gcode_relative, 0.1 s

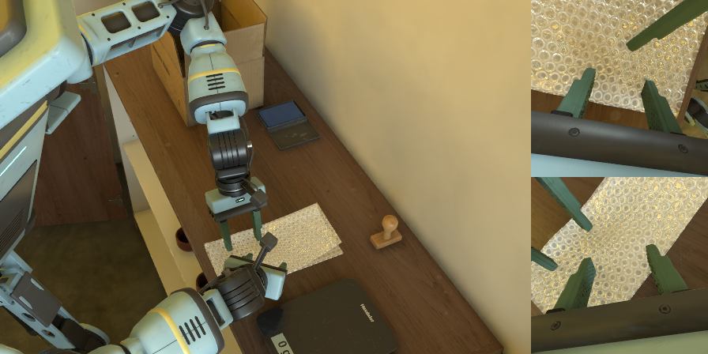R 481 253 821, -3 77 -63, 100 4 0, 60. L 417 295 821, 24 -24 -94, -71 -70 0, 55. Camera 699 -421 1840, -21 64 -73, 94 34 2

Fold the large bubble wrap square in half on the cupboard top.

T1 G91 G1 X0.0 Y0.0 Z0.0 A0.0 B0.0 C0.0 S60.0
T2 G91 G1 X0.0 Y0.0 Z0.0 A0.0 B0.0 C0.0 S55.1
